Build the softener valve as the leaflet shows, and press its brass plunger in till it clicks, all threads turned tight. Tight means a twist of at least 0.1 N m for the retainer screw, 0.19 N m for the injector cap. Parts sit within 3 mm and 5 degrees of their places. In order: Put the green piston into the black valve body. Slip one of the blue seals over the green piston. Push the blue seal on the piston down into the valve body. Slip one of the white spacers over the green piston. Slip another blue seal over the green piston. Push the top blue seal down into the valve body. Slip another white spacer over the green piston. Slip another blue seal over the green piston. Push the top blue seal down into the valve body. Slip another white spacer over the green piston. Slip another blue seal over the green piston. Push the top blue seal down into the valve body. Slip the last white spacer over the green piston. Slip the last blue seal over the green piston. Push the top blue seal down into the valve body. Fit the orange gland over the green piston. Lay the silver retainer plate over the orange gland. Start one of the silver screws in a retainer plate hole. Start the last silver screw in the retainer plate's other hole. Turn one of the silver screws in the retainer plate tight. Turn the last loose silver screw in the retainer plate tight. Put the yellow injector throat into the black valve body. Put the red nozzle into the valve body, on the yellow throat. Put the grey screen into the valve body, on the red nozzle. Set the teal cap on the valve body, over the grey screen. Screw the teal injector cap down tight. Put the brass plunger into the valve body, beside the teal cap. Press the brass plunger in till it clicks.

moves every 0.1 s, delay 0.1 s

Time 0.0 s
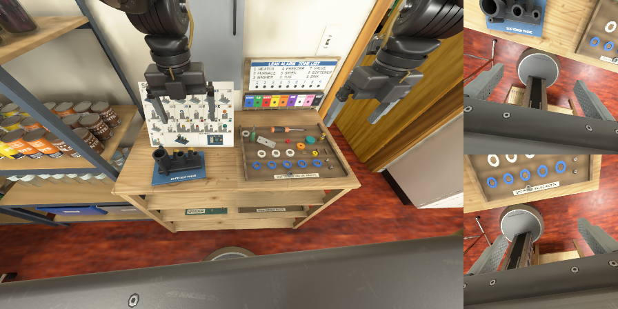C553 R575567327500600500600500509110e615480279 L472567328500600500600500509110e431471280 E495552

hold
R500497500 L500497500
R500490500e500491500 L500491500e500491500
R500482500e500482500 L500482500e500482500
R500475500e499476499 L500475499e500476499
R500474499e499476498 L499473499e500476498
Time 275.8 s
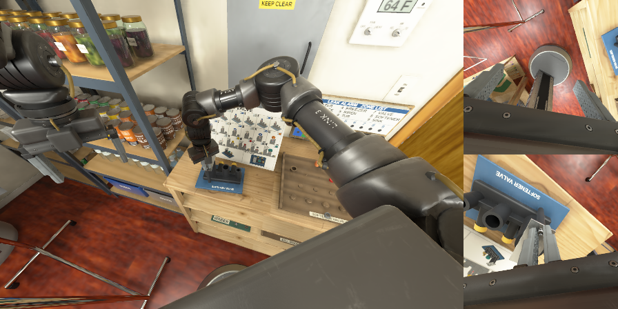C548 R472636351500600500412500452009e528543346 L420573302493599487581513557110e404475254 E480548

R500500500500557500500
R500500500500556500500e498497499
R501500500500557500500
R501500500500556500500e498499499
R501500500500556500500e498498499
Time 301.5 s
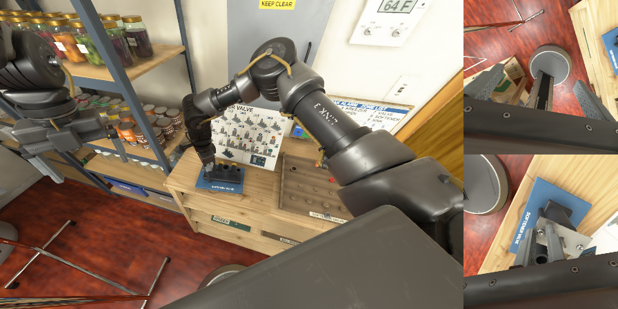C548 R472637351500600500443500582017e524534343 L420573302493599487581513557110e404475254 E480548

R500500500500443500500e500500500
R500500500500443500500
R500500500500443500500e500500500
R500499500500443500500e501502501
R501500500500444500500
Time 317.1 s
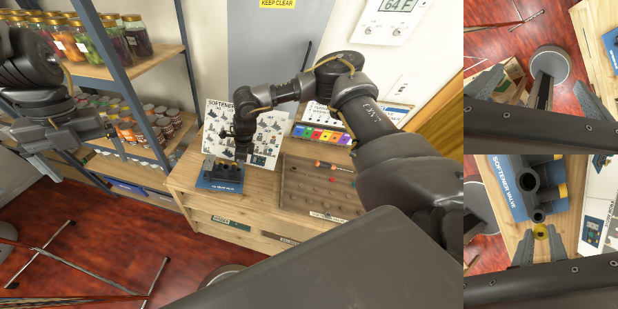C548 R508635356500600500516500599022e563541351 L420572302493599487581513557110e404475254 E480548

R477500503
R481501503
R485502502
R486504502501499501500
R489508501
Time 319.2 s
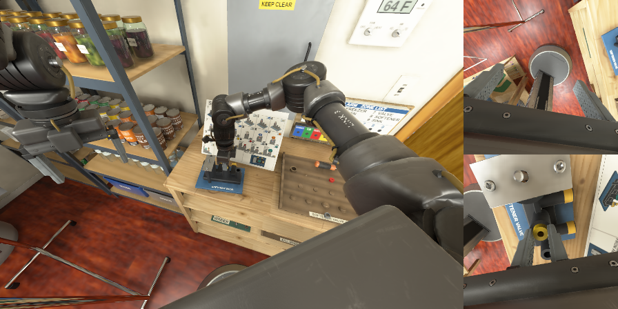C548 R492643357500600500515500599022e547547350 L420573302493599487581513557110e404475254 E480548

hold
hold
hold
R500500500500500500510
hold
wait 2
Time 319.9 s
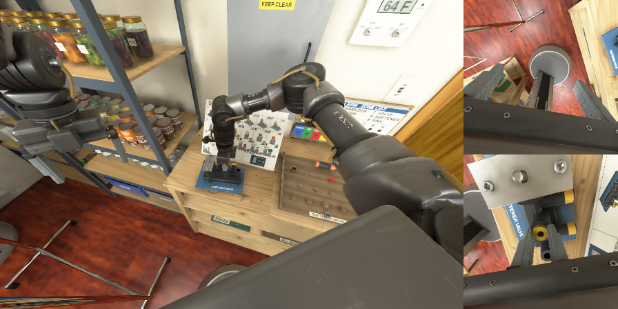C548 R492644357500600500515500599027e547548350 L420573302493599487581513557110e404475254 E480548

R501497500
R501493500
R501487500
R501480499
R511477498500498500500
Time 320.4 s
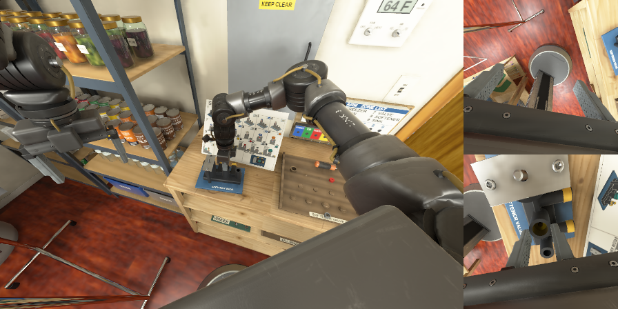C548 R493641358500600500515500599032e548546350 L420573302493599487581513557110e404475254 E480548

R528482496500496500500
R545490494500494500500
R555498493500492500500e550492498
R559503493500492500500e553495495
R557504493499492500500e555501493
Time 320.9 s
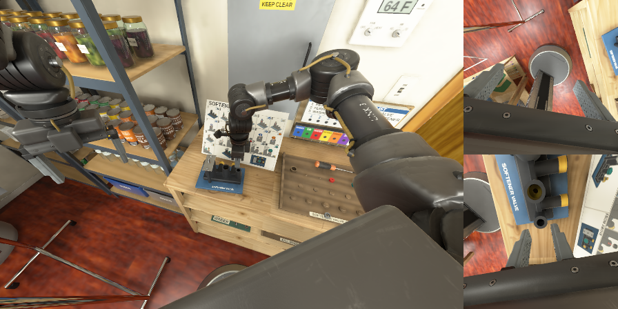C548 R509634355500600501506499600032e565540350 L420573302494599487581512557110e404475254 E480548

R556505494499492499500e554503490
R557506495500491499500e554503486
R557508496500492499500e554505483
R557508498500492500500e552506480
R557510499500492500500e551507477
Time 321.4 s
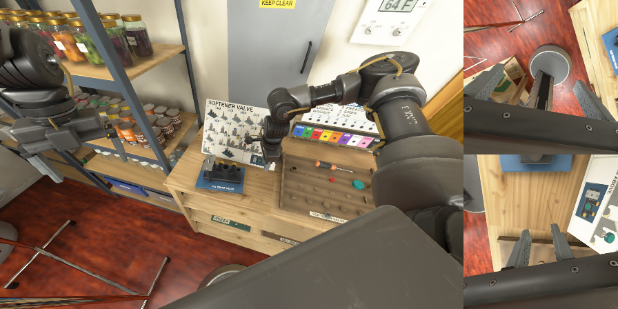C548 R539636353500600501492499600032e593540344 L420573302494599487582512557110e404475254 E480548

R557510500500492500500e549508474
R556510500500492499500e544508473
R556510500500492499500e541509471
R557510500500491500500e540508468
R558510500500491500500
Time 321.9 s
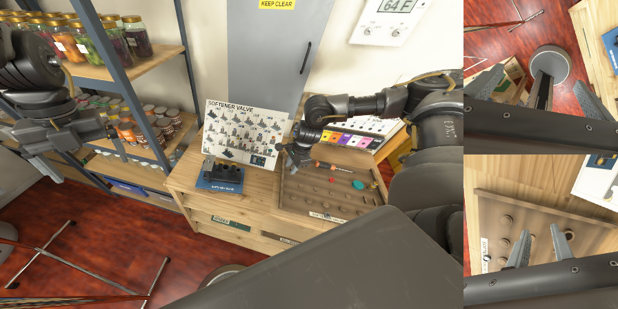C548 R568641353500600500477500597032e618545331 L420573302493599487581513557110e404475254 E480548

R557510500500492499500
R557510499500492499500
R555510500500492500500
R554509500500492500500
R549508500500493499500
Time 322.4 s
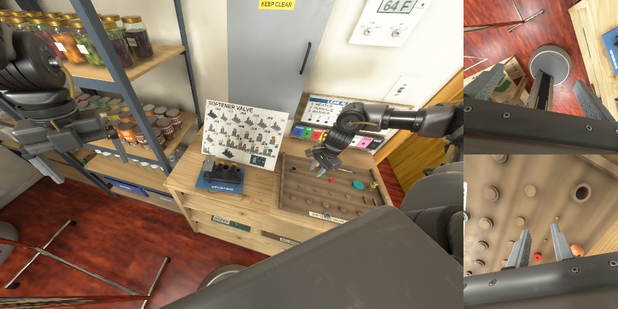C548 R597647353499600500463500593032e635550314 L420573302493599487581513557110e404475254 E480548

R544507500501493499500
R535506500501494499500
R528505500500496500500
R520504500500497500500
R513502500
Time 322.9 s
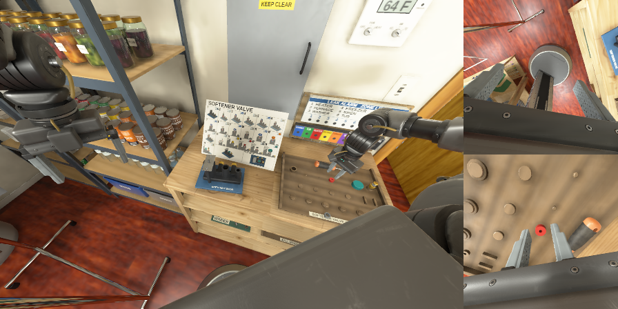C548 R618651353500600500453500588032e641554304 L420573302493599487581513557110e403475254 E480548

R507501500
hold
hold
hold
hold
R501503501
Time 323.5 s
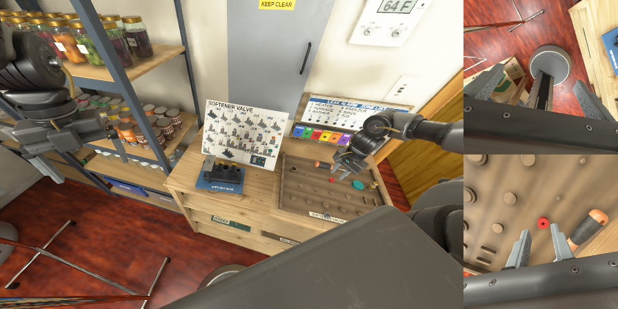C548 R622652353500600500452500588032e642554303 L420573302493599487581513557110e404475254 E480548

R502508502
R503515503
R503520503
R503520503
R502519502
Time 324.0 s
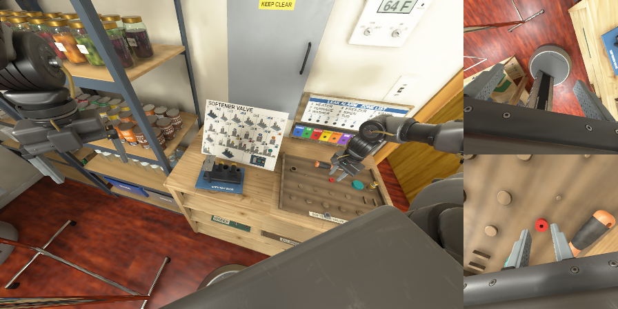C548 R624658354500600500452500588032e640555305 L420573302493599487581513557110e404475254 E480548

R500515501
R500511499
R500507499e499506501
R500505500e500507499
Re500503500
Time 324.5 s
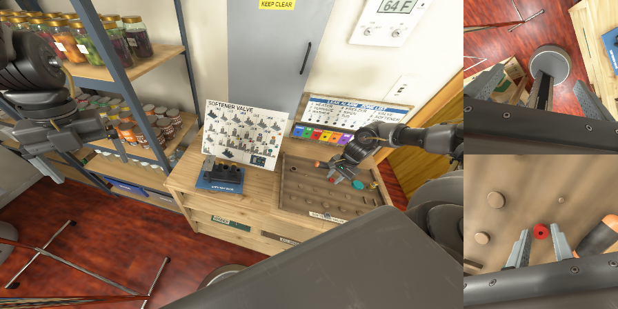C548 R624665355500600500452500588032e638557308 L420573302493599487581513557110e404475254 E480548

hold
hold
hold
hold
R500500499500499500494
hold
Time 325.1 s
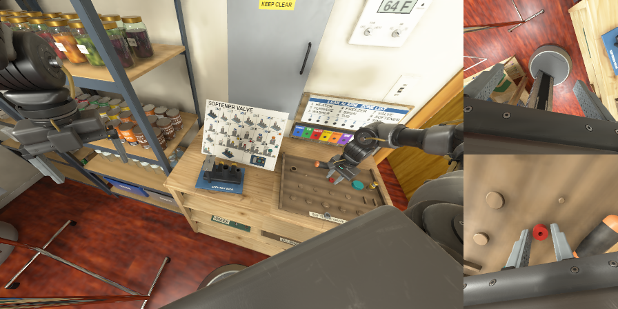C548 R624665355500600500452500588032e638558308 L420573302493599487581513557110e404475254 E480548

R500500500500500500494
hold
R500500500500500500494
hold
hold
hold
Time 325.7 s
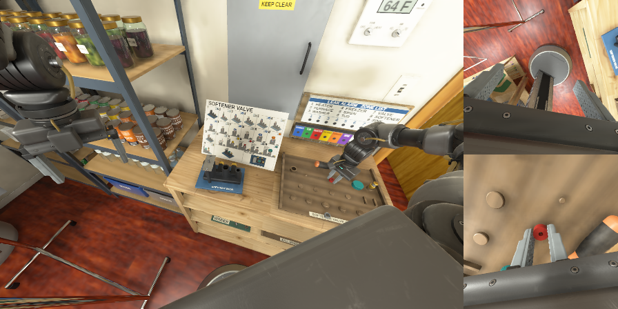C548 R624665355500600500451500587022e638558308 L420573302493599487581513557110e404475254 E480548

R500498500
R500494500
R499487500
R499480500500501500500
R491472499500502500500
R479467499500505500500
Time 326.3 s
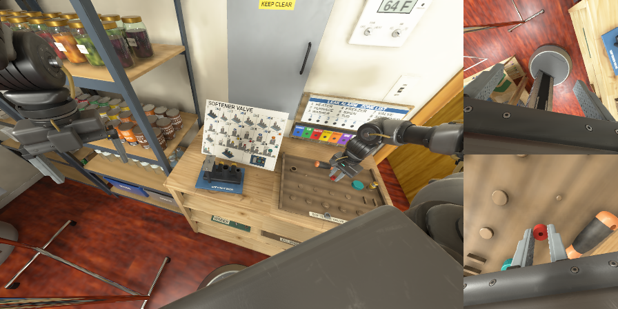C548 R624659355500600500452500588022e640556306 L420573302493599487581513557110e404475254 E480548

R465469499500507500500
R454477500499508500500
R446485500499508500500
R444490500499507500500
R444492499500507500500e478494529 Le500500499
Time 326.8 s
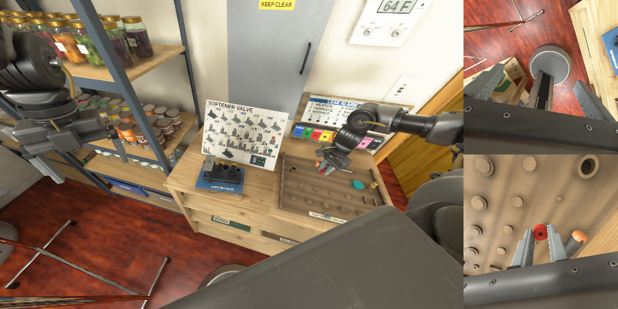C548 R602647354500600500463500593022e638554310 L420573302493599487581513557110e404475255 E480548

R443492499500508500500e475493532
R444492498500508500500e473495532
R444492498500508501500e470495531
R444493499500508501500e465493532
R444492499499508501500e461493532
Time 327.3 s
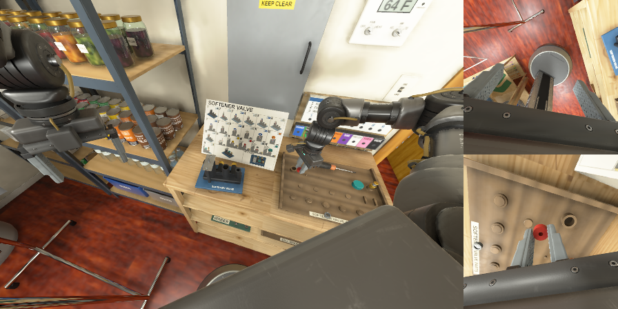C548 R573642354500600501476499597022e624551325 L420573302493599488581513557110e404475254 E480548

R444493499499508500500e459496531
R444492499500508500500e454489530 Le500500500
R444492499500508500500e452487527
R444492500500508500500e448489525
R445495501500508500500e449495521
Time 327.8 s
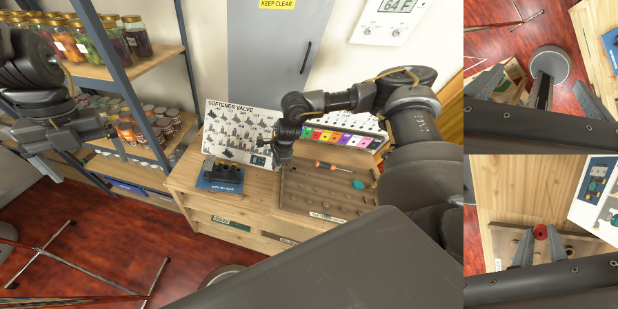C548 R544638353500600500491500600022e601545341 L420573302493599487581513557110e404474254 E480548

R444495502500508501500
R446497503500508501500e447494513
R447496504500508501500e447489510
R452498504500507500500e451492507
R457499504500506500500
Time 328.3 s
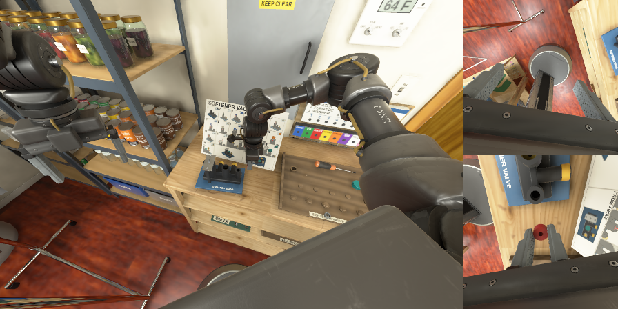C548 R516637354500600500505500600022e574542350 L420573302493599487581513557110e404475254 E480548

R463500505501505500500
R469500505501504501500
R475500504500504501500
R479500503500503500500
R483501502500502500500
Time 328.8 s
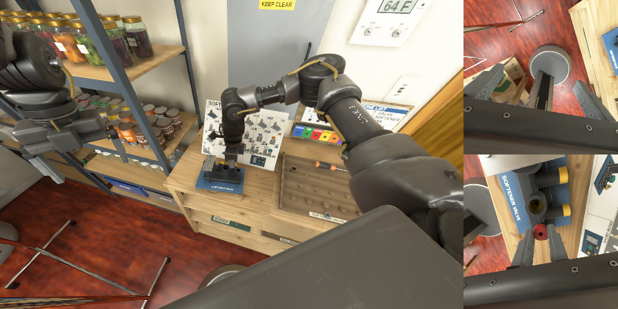C548 R499637357500600500514500599022e556543351 L420573302493599487581513557110e404475254 E480548

R485503501
R488506501
R491510501
R495510501
R498508501
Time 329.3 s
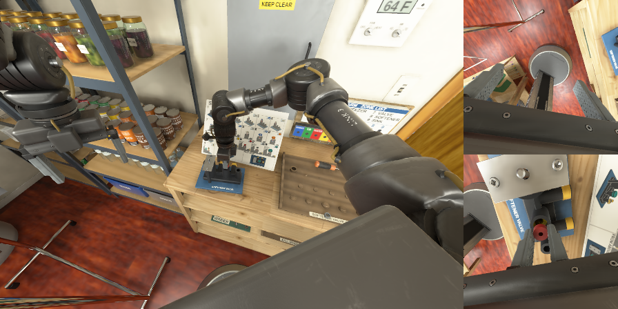C548 R493640357500600500515500599022e548545350 L420573302493599487581513557110e404475254 E480548

R500505500
hold
hold
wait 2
R499500500
R499501500
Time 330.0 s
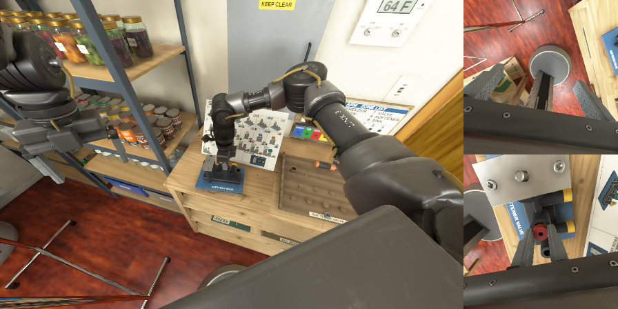C548 R492642357500600500515500599022e547547350 L420573302493599487581513557110e404475254 E480548

R500503500
R500503500
R500503500
R500503500
hold
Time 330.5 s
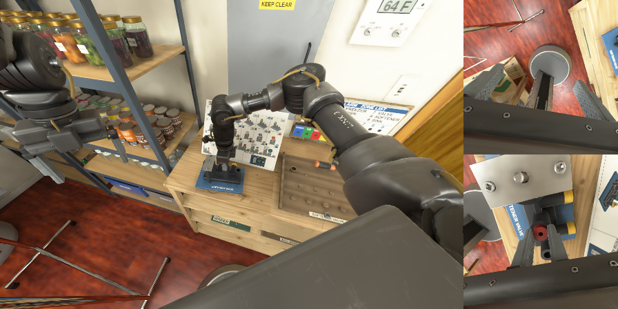C548 R492643357500600500515500599022e547548350 L420573302493599487581513557110e404475254 E480548

R500501500
hold
hold
hold
R500500500500500500510
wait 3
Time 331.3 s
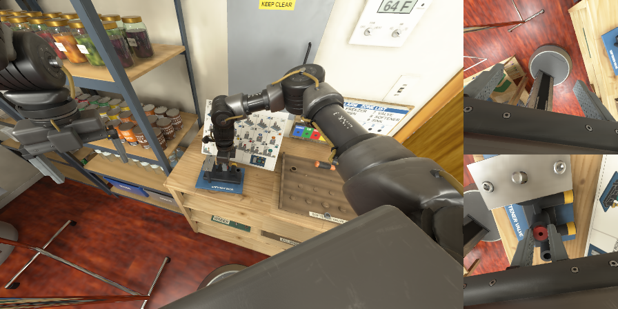C548 R492644358500600500515500599030e547549350 L420573302493599487581513557110e404475254 E480548

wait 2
R500498499
R500494499
R501487500
R501479500e502483499
R511477499
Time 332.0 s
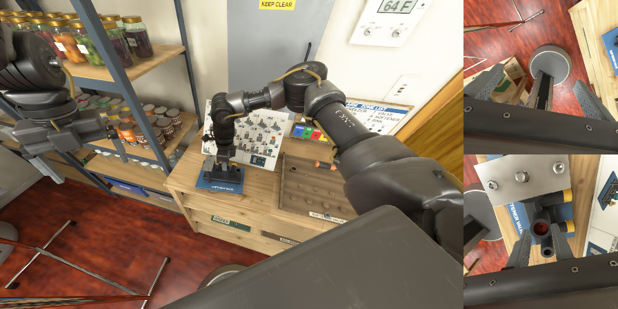C548 R492640357500600500515500599032e547547350 L420573302493599487581513557110e404475254 E480548

R528482496
R544490494
R553497493
R557502492500501500500
R557505491e554500493
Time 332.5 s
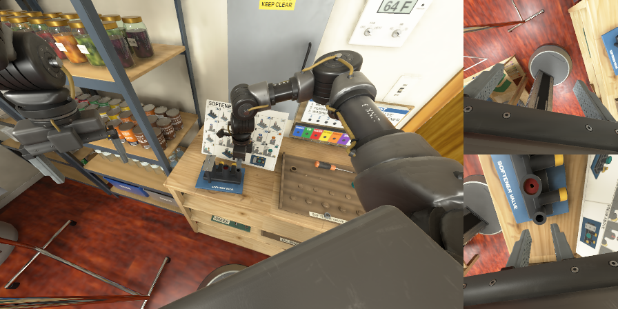C548 R511634355500600501515499599032e564541351 L420573302493599487581513557110e404475254 E480548

R556506490e553500490
R555506489
R554507488
R555509487499501500500
R555510487
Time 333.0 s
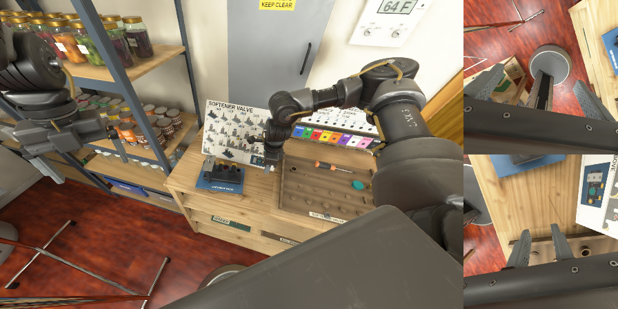C548 R540637350500600501516499599032e592543345 L420574302494599487581512557110e404475255 E480548

R554511486
R553511485500501499500e547507471
R554511485e546508467
R553510486e545510463
R554510484e545510458
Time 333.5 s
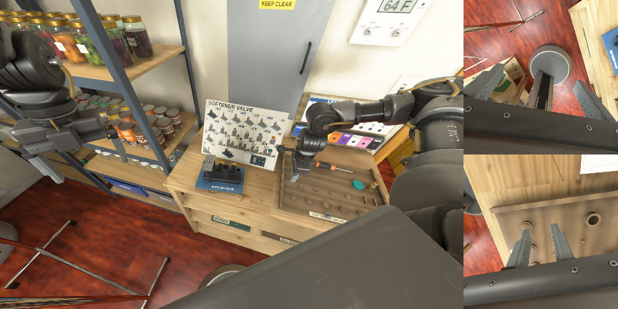C548 R568643343500600500517500599032e618547331 L420573302494599487581512557110e404475254 E480548

R552511482e541510456
R551511478500501500500
R545511472
R539510466
R529509463
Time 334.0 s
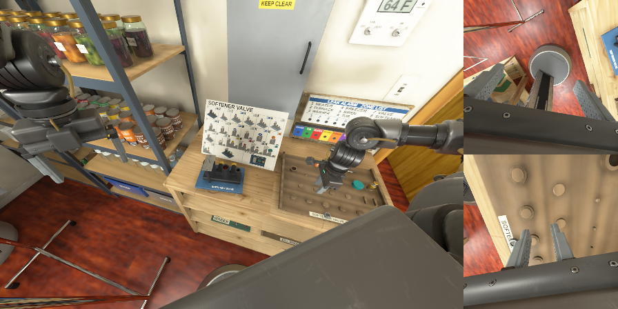C548 R593648331499600500518500598032e640553306 L420573302493599487581513557110e404475254 E480548

R519507463
R510504467
R504503473500501499500
R501502480
R499501487
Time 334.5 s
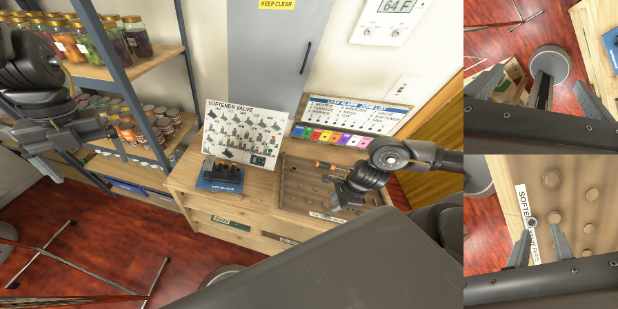C548 R601651315500600501519499598032e649557288 L420573302493599487581513557110e404475254 E480548

R499501493
hold
R500500499
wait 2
R500503500
R500508499
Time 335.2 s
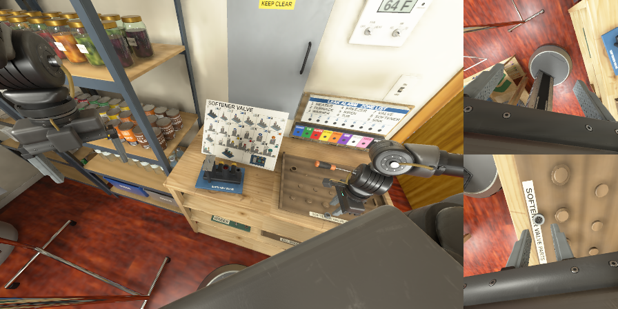C548 R601651312500600500519500598032e649557286 L420573302493599487581513557110e404475254 E480548

R500515498
R500521497
R500521498
R500519499
R499515500
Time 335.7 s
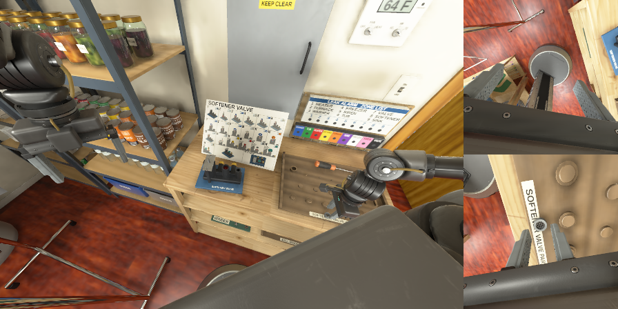C548 R601659311501600500519500598032e648557290 L420573302493599487581513557110e404475254 E480548

R499512500
R500507500
R500504499
R500502500
R500501500
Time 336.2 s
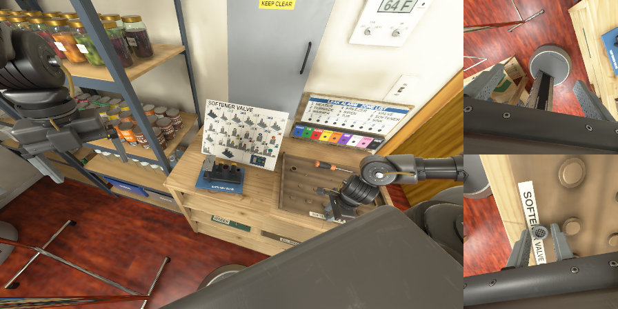C548 R601665311500600500519500598032e647558293 L420573302493599487581513557110e404475254 E480548

hold
hold
R500500500500500500495
hold
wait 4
R500499499500500500495
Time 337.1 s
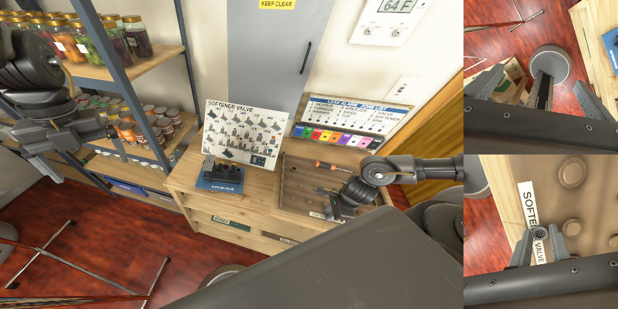C548 R601665311500600500519500598027e646558293 L420573302493599487581513557110e404475254 E480548

hold
R500500500500500500495
hold
R500500500500500500495
hold
R499498500500500500504
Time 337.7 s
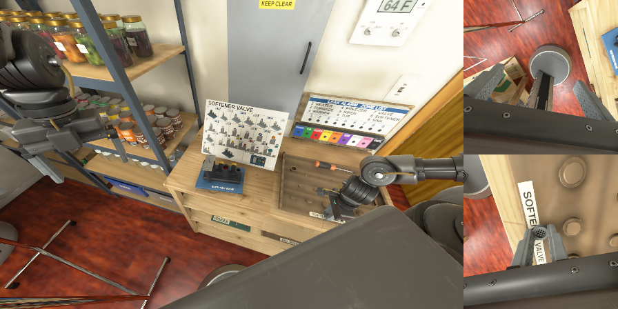C548 R601665311500600500519500598022e647558293 L420573302493599487581513557110e404475254 E480548

R499494500
R500488500
R500480500
R500472507
R503466518
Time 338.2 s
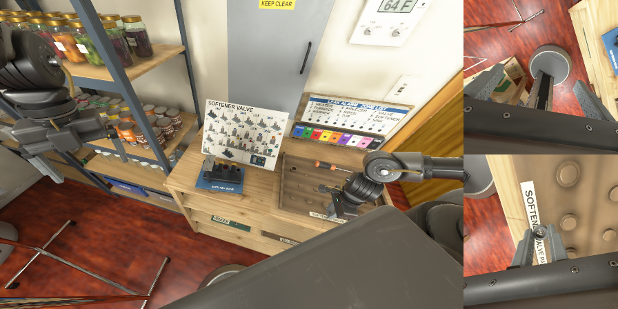C548 R601659311500600500519500598022e648557290 L420573302493599487581513557110e404475254 E480548

R501470531
R497480544
R486489547500499500500
R470492542
R457492532500499500500
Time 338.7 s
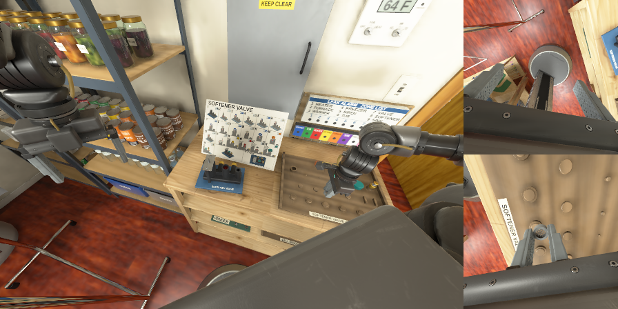C548 R597648330500600500518500598022e645555297 L420573302493599487581513557110e404475254 E480548

R450491524
R448491519e462491550 Le500500500
R447491516
R447491516500499500500
R447492515
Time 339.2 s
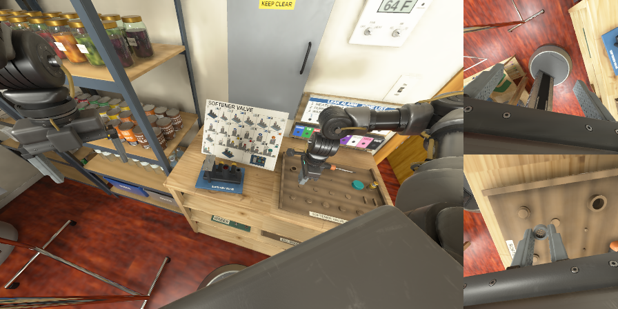C548 R571643341500600500517500598022e627551323 L420573302493599488581513557110e404475254 E480548

R446492515
R446491514e451491532
R446491514e447485529
R446492514501499500500
R445493513
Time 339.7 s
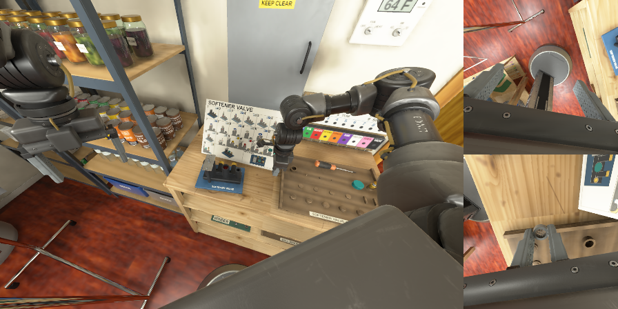C548 R544639349501600500517500599022e601547341 L420573302493599487581513557110e404475254 E480548

R446495512500499501500
R446496511e447491513
R449498509e445487509
R453497507
R457498506500499500500
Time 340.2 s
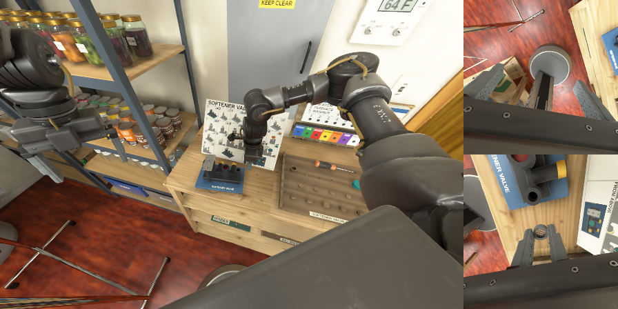C548 R516636354500600500515500599022e573541350 L420572302493599487581513557110e404474254 E480548

R463499505
R469500504
R475500504
R480501503
R483502502
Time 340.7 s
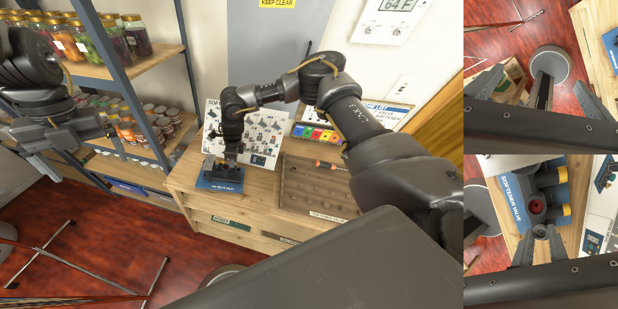C548 R499636357500600500515500599022e555542351 L420572302493599487581513557110e404474254 E480548

R485503501
R487505502
R491509502
R495510501
R498508500
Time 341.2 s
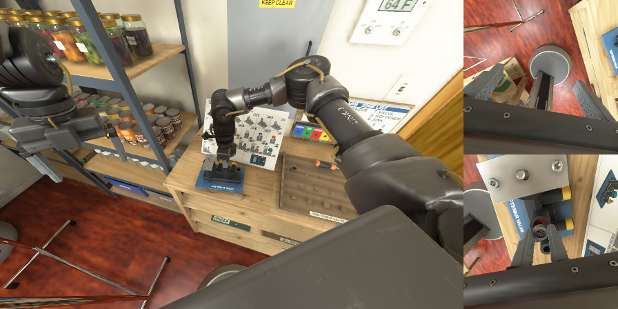C548 R493639357500600500515500599022e548544350 L420572302493599487581513557110e404474254 E480548

R500504500
hold
hold
R500500500
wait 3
R500501499
R500502499
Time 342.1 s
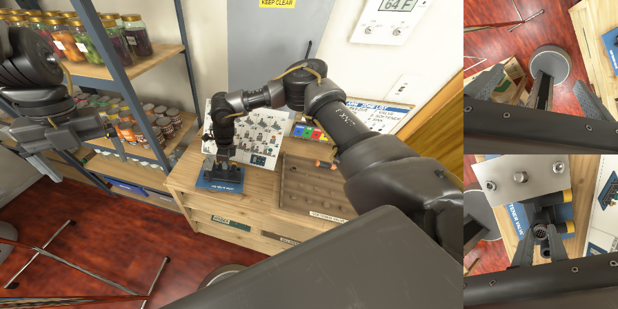C548 R492641358500600500515500599022e547546350 L420572302493599487581513557110e404474254 E480548

R500503500
R500503500
R500503500
R500503500
R500502500
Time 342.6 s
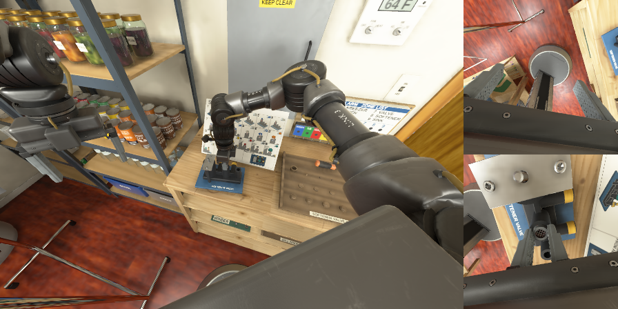C548 R492642357500600500515500599022e547547350 L420572302493599487581513557110e404474254 E480548

hold
R500501500e499498500
Re499498500
hold
hold
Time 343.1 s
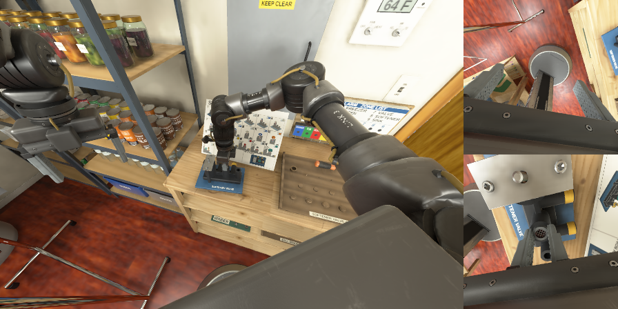C548 R492643358500600500515500599022e546547350 L420573302493599488581513557110e404475254 E480548

R500501500500500500510
hold
hold
hold
R500499499
